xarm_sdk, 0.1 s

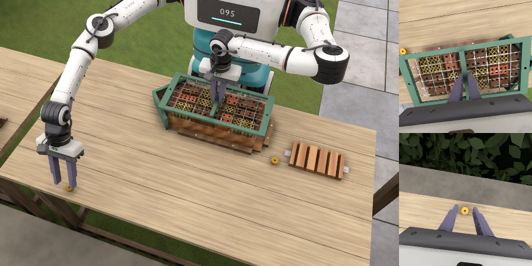R 734 -351 55, 39 1 -92, 1 -100 0, 45. L 300 27 120, 0 0 -100, 0 -100 0, 13. Base. Camera 1034 201 1029, -53 -17 -83, -32 95 1
right.set_servo_cartesian([734.1, -350.6, 55.1, -179.7, -22.9, 0.5])
right.set_gripper_position(298)
left.set_servo_cartesian([300.2, 27.2, 120.3, 179.8, -0.2, 0.0])
left.set_gripper_position(89)
base.move(0.0, 0.0, 0.0)

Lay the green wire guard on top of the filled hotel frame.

right.set_servo_cartesian([734.0, -350.7, 55.0, -179.7, -22.8, 0.5])
left.set_servo_cartesian([300.2, 27.2, 115.3, 180.0, -0.3, 0.2])
left.set_gripper_position(2)
